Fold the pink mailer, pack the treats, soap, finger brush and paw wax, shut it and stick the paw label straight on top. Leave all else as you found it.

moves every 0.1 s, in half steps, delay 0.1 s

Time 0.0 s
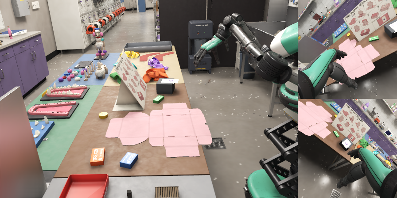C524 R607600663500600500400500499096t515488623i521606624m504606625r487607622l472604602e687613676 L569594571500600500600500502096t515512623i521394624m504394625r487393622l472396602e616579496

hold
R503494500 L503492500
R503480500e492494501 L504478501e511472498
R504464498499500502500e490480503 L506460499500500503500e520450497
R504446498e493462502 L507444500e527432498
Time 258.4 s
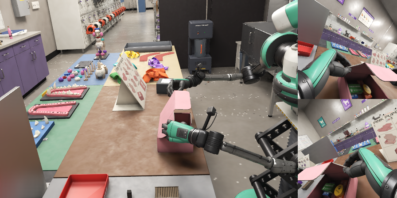C524 R523627554466534412407472525000t515536624i520549623m505552626r488553622l473550610e643626612 L514626474486533593596527505000t514461625i521448625m504445625r487442622l473450609e625646420

R506496479493516492500e514546465 L508500516503480490500t504485494i500508497r501505498
R505496481493520490500t503514496i500498500m500494498r500498499e521586426 L508502519504480488500
R503498482492528487500e522604391 L510500520504474485500
R505498481492536484500e518598373 L512500524503468482500e525520559
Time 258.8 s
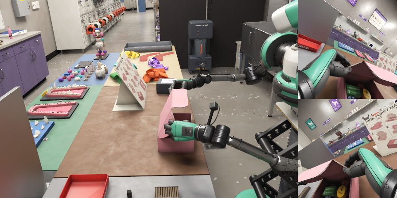C524 R524627552455532417411482541000t515536624i520551624m505553626r488551621l473550610e646631608 L515626476472532591596518523000t515460624i522447626m504445625r488444621l473450609e629648423

R504498478492538484500t503514495m500494497r499500500 L512500527503464482500e525520567
R503498477491538486500i500496498m500492496 L511498531504464485500m500504498r500501499e522516570
R502500474492538487500 L509500534502464487500e519514577
R502502471495538486500e495532391 L509500534500464487500e515508579
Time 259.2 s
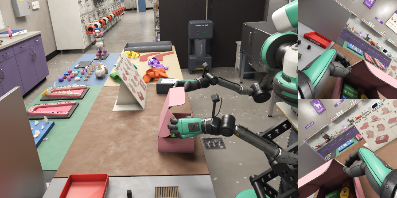C524 R524627549438533429423492563001t515537624i521552625m504553626r487551621l473550610e649648584 L517626478454533583589508546000t516460624i522446626m504445625r488445621l473450609e635652435

R501502468497538488500e491520403 L508500536500464487500t502485495r499499501e512504580
R500502467496538489500e490512407 L508500539501464488500e514498578
R499504464496538492500e489506412 L507502540500464493500e513496575
R508512463498534493500e498502443 L515512536501468496500e522496557
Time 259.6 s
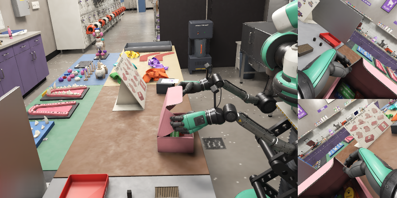C524 R525626545423536447442498582002t516536624i521553625m504554627r487551621l473550610e648653563 L518626483436536568573501568001t517461625i523444627m504445625r487445621l473450609e638653451

R523530467498526496500e514502485 L529528532500476497500e535498524
R534548475t500513496m500490495r501500500e530502533 L539546522t500486495r500501500e543504477
R540562487500498497500e540498573 L541560509501504498500e540508427
R531556496500490497500e533494575 L532556501501510498500e527506418
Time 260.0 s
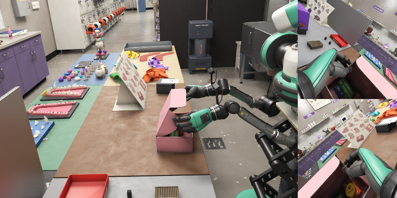C524 R529631540415537462459499591004t517536624i521557626m504554627r487551621l473550610e651653559 L523630486425537555559501581003t517461625i523441627m504444625r487445621l473450609e645653457

R514534498e518494546 L516534502e513502447
Rt499514495m501493497e502496517
Li497516495m500503499r500501500
hold
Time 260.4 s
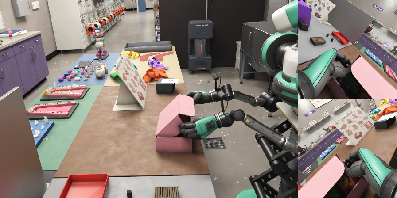C524 R533638540416537459456499590004t517535625i521557626m503552626r488551621l473550610e656652568 L527637486427537557561500579003t516461625i523441627m504445625r487446621l473450609e649653446

L499504504
R500508497 L501510506e498500486
R502512497t498514496r500501500 L504514505e499500479
R502512497
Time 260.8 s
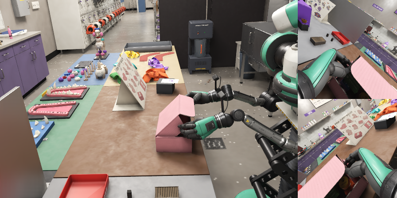C524 R533638540417537459456500590004t516536625i521557626m503552626r488551621l473550610e656652569 L527637486427537557562500579003t516461625i523441628m504445625r487446621l473450609e649653446

L501508506
hold
Lt503486496i497517494r500501500
hold
R496502499t499507498i500495499m501497499 L499502504t501493498i499509498m500501500
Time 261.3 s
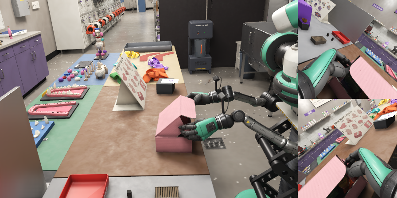C524 R534639540417537459456500590004t516535625i521557626m503552626r488552621l473550610e657652569 L527638486427537557562500579003t515461625i523441628m504445625r487446621l473450609e650653444

R497500500t501500500i500500501m500499500 L499502502t500500499i501500500m500499500r500499500e489500482
R498500503t500499500i500501500m500501500r500501500l500501500 L498502499t500501499i501499500r500498500l500499500e486500472
R499500504t500498500i500502500m500502500r500502500l500502500 L497500498i501498500m500498500r500497500l500498500e485498471
R510500513501492498500t499498500i500502499m500503500r500503500l500503500 L506500489498508499500t499501500i501496500m500497500r500497500l500497500e494494455
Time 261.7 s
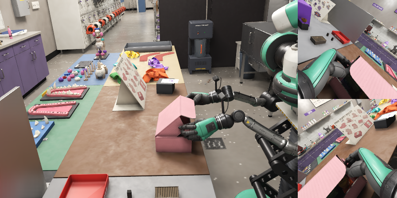C524 R534640540417537459456500590005t516535625i521558627m503553627r488552621l473550610e657652569 L527638486427537558562500578005t516463625i522441628m504445625r487447621l473450609e648653441

R533496525502478497500t500497500i500503500m500503500r500504500l500504500 L521498476497522498500t500501500i501492501m500496500r500496500l500496500e507488428
R546492535508466493500t499493499i500508499m500514500r500510501l499512500 L532494464495532496500t499507500i500490499m500492500r500492500l500491500e515480404
R547486541513464490500t499489499i500512499m501515498r500513501l500518500 L531490459492534494500t499514499i499484498m500487500r500487500l498484500e507468388
R535484544517466488500t499485499i500515499m501517498r500517501l500517500 L525488457488532493500t499512499i499491497m500490500l499485500e491456380
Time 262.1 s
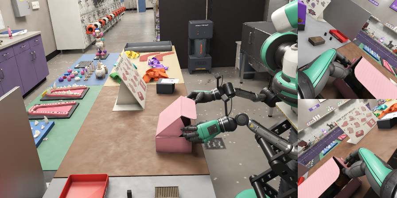C524 R539639543424540449444500583014t516531625i521562626m503558627r488557621l473555609e662649581 L531638482435540565571500570012t516466625i523438629m504440625r487442621l473445609e649651429

R525484544521468486500t500483500i500516500m500515499r500518500l499516501 L517488455483530492500t500506500i499496498m500495500e481446380
R516482542522470484500t500482500i500517500m500517500r500514501l499521500 L509488454480528493500l501494500e473438387
R511476538525472484500t500486500i500514500m500515500r500517500l500517499 L504484455478526493500i500502500e470428397
R507470530526474485500i500508500 L503484457476526492500
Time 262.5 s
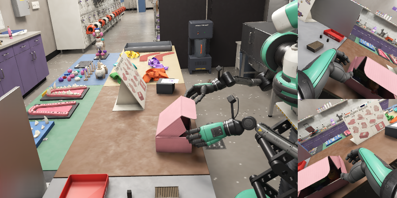C524 R545637551439552441429496570047t515515624i521579625m504577625r488576622l472575610e663634606 L535637474450548572583503556032t515477624i521429626m504430625r487431621l472431609e646641405

R503464522528474483500l501505498 L503484457476524492500i500501500
R498458513528474483500 L502490464482520491500
R492454507529476482500 L502494481491510496500
R490450500531478483500l499504499
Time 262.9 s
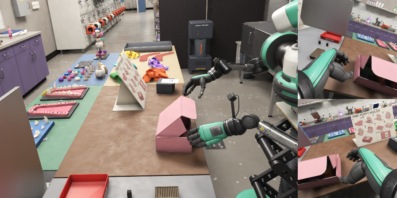C524 R547629557458571443416493553070t515504624i521589625m504589625r488590622l474588610e655616620 L537634465467563570592506539030t515476625i521431626m504431625r487431621l473428609e641625389

R490446497531478483500
R489444494529476485500
R488444493529476485500
R486446489529476485500
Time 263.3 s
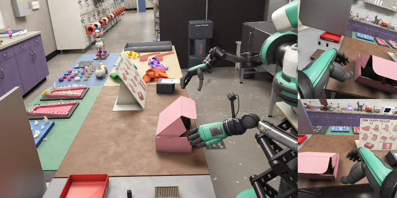C524 R545620558476586454408495539070t515504624i521589625m504589625r488590622l473591608e641609622 L537634464468564570593506537030t515476625i521431626m504431625r487431621l473428609e641624388

R483448482531478483500
R475454471530480480500
R465464453527480478500
R454476432523482473500
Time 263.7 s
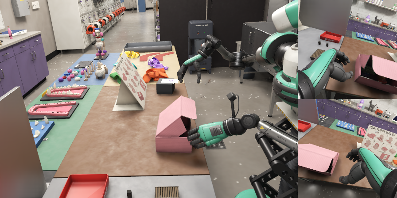C524 R542610555493595470403501524070t515504624i521589625m504589625r488590622l473592608e621607616 L537634465468564570593506537030t515476625i521431626m504431625r487431621l473428609e641624388

R444490412519486469500
R439498398517488468500e390450394
R437502394515490466500e405436390
R439502396516490469500e420422384
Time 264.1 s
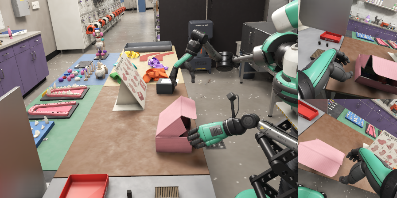C524 R532608540517597483403520515070t515504624i521589625m504589625r488590622l473592608e597600597 L537634464468564570593506538030t515476625i521431626m504431625r487431621l473428609e641624388

R439504396514490468500e434416372
R450502417511492476500e458428390
R473502457e480462440
hold
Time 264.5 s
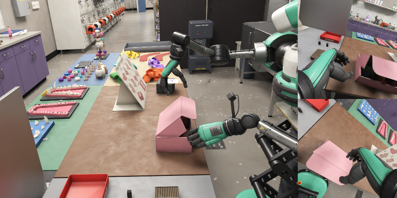C524 R521608520540591495409540511070t515504624i521589625m504589625r488590622l473592608e583584573 L537634464468564570593506538030t515476625i521431626m504431625r487431621l473428609e641624388

hold
hold
R515520496501502516500
R530542493503502530500
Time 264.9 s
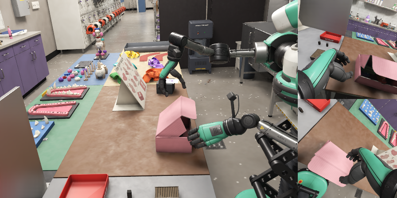C524 R520608519540591495409541511070t515504624i521589625m504589625r488590622l473592608e583583571 L537634465468564570593506537030t515476625i521431626m504431625r487431621l473428609e641624388

R540562493505502534500
R538566496502502527500
R528566496501502516500
R515556496
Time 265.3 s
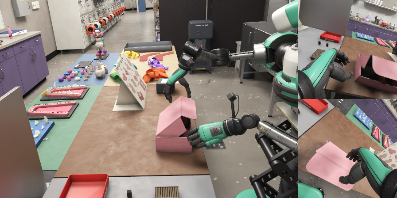C524 R525617518523597497404523513070t515504624i521589625m504589625r488590622l473592608e587593581 L537634464468564570593506537030t515476625i521431626m504431625r487431621l473428609e641624388

R507534498
hold
hold
R500498500
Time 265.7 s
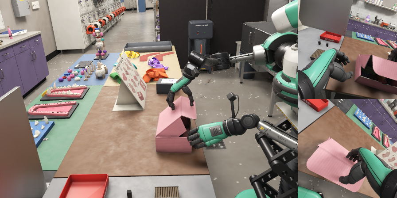C524 R528627517519598498403519514070t515504624i521589625m504589625r488590622l473592608e589597583 L537634464468564570593506537030t515476625i521431626m504431625r487431621l473428609e641624388

hold
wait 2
R498498499
hold
hold
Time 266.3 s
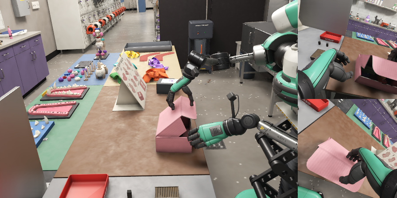C524 R528626517519598498403519514070t515504624i521589625m504589625r488590622l473592608e589597583 L537634464468564570593506537030t515476625i521431626m504431625r487431621l473428609e641624388

hold
R504504501500500510500t500506500i500495500m500494500r500495500l500495501
R508510499501500521500t500512500i500489500m500489500r500489500l500489501
R510514500503500525500t500512500i500488500m500488500r500488500l500488500
R508514499503500525500t501500500i500488500m500501500r500489500l500490500e513506522
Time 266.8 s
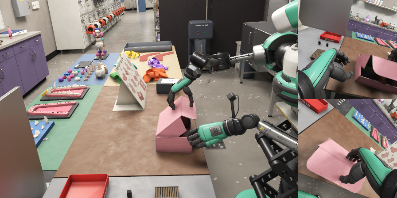C524 R528627517515599498402515513065t515506624i521587625m504586625r488587622l473588609e590598585 L537634464468564570593506537030t515476625i521431626m504431625r487431621l473428609e641624388

R508514499503500525500t500501500i500501500m500502500r500498500l499500500
R507514500503500525500t500504500i500503500m500502500
R506514499502500524500l500503500
R503512500501500526500t500508500i500498500m500496500r500498500l500497500
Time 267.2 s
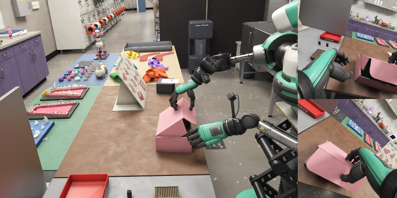C524 R529630517494600501401494513054t515512624i521579626m504583625r488577622l472580610e592600589 L537634464468564570593506537030t515476625i521431626m504431625r487431621l473428609e641624388

R503512500502500527500t500506499i500496499m500495499r500496500l500496500
R502510501503500525500t501506499i500495499r500496500l500495500
R500510500503500525500t501505500i500495500m500496500r500496500l500496500
R500512500503500525500t500505500
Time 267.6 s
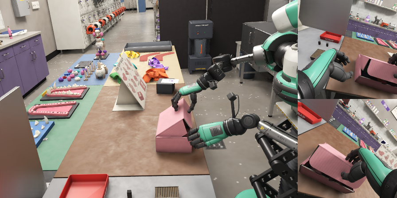C524 R529632517477597503404476513044t515519624i521577625m504578625r488575622l472577609e595603591 L537634464468564570593506537030t515476625i521431626m504431625r487431621l473428609e641624388

R506518499502500524500m500497500r500497500l500498500
R510522500501500521500t500506499i500496499m500497500r500497500l500497500
R513526500501502521500m500497500r500497500l500497500e508514506
R513528500501502521500t501506499i500496499m500497500r500499500
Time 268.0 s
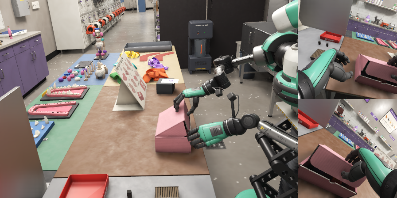C524 R530635517461592505409461512039t515521624i521575625m504575625r488572622l472574609e597606593 L537634464468564570593506537030t515476625i521431626m504431625r487431621l473428609e641624388

R511528498503500522500r500498499l500498500
R511526498503500520500
R508518499502500511500
Rr499500500
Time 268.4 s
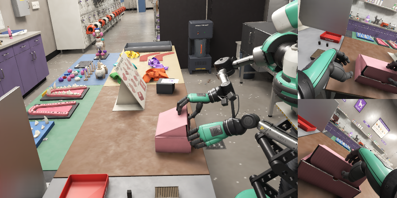C524 R531639517449586507415448511037t515521624i521573625m504574625r488571622l472571610e598609593 L537634464468564570593506537030t515476625i521431626m504431625r487431621l473428609e641624388

Ri499497500m500497499
hold
Rr500499500
R504502505500500493500t500503500i500498500m500499500
R512500514499500479500t500501500i501500500m500501500r501500500
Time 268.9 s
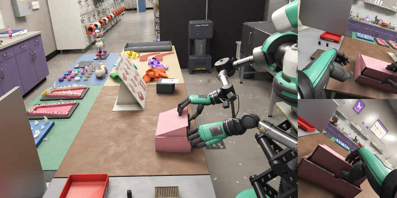C524 R532640517446584507417446511036t515522624i521573625m504574625r487571621l472570610e599610593 L537634464468564570593506537030t515476625i521431626m504431625r487431621l473428609e641624388

R515498516497502468500t500499500i501501500r500501500l500501500
R514498511495500464500t500497500i500502500m500502500r500503500l500502500
R513506502495500464500t500496500i500502500m500502500r500504500l500503500e494486501
R513516500495500464500t500496500i500503500m500502500r500504500l500504500
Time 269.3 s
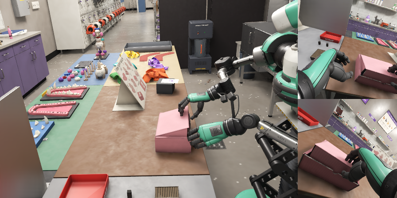C524 R535641519463593505408462512038t515522624i522575625m504576625r487572621l473571610e599608595 L537634464468564570593506537030t515476625i521431626m504431625r487431621l473428609e641624388

R512528497497500468500t500490500i500509500m500508500r500511500l500513500
R510540497498500476500t500490501i500510500m500508500r500510500l500514500
R507536498498500486500i500506500m500507500
Rt500496500m500505500
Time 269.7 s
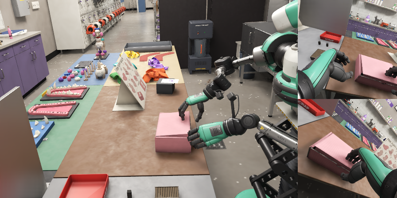C524 R538645518482598503403482513051t515515624i521581625m504582625r487580622l472580610e599608594 L537634464468564570593506537030t515476625i521431626m504431625r487431621l473428609e641624388

hold
hold
hold
Ri499500500e505514496
R498500499m501500501e518546489
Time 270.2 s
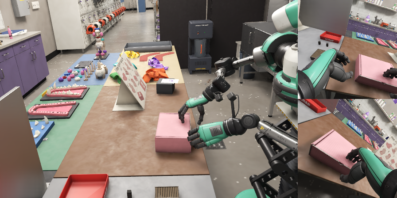C524 R539648518486599502402486513062t515509624i521584625m504587625r487584621l473587609e599609594 L537634464468564570593506537030t515476625i521431626m504431625r487431621l473428609e641624388

Rm501499501e530572477
R497498500m500497500e537580471
Rm500497500e541580463
Rm500497500e544576458
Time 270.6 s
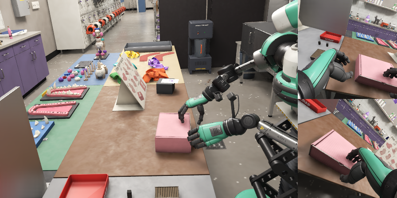C524 R539648518486599502402486513062t515509624i521585625m504588626r487584621l473587610e604620590 L537634464468564570593506537030t515476625i521431626m504431625r487431621l473428609e641624388

R499498502499500502500e546574449
Re548568443
R499498502e548564436
Re550556428
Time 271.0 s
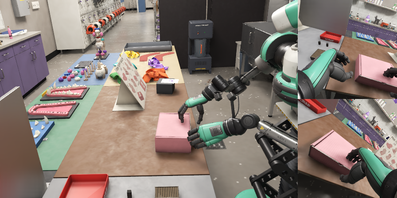C524 R539649518486599502402486513060t515509624i521585625m504584625r487584621l473587610e613635581 L537634464468564570593506537030t515476625i521431626m504431625r487431621l473428609e641624388

R499498502500502500500e552550422
Re542536434
hold
hold
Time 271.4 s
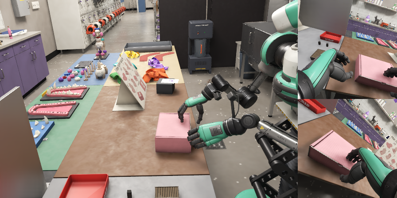C524 R539648518487599501402487513060t515509624i521585625m504584625r487584621l473587610e622645566 L537634464468564570593506537030t515476625i521431626m504431625r487431621l473428609e641624388

hold
hold
R500500500
R500484500t500505500i500495500m500495500r500495500l500497500e488494506
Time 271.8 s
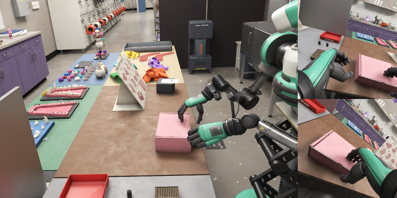C524 R539648518487599502402487513060t515509624i521585625m504584625r487584621l473587610e623645565 L537634464468564570593506537030t515476625i521431626m504431625r487431621l473428609e641624388

R500444503t500511500i500490500m500490500r500490500l500491500e456472522
R502414517500500503500t500512500i500488500m500488500r500488500l500489500e441458538
R505416549501500506500t500511500i501488500m500488500r500488500l500490499e467470543
R510444580501502508500t500509500i501495500m500494500r500495500l500491500e506494545
